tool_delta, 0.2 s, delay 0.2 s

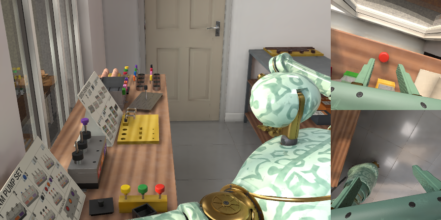R 416 554 1283, 0 100 0, 75 0 66, 110. L -489 717 611, -12 99 -1, -8 0 100, 47. Base. Camera 807, 0 37 93, 100 0 0

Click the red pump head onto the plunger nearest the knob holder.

R500500500 L498500518500501499500 B500500500
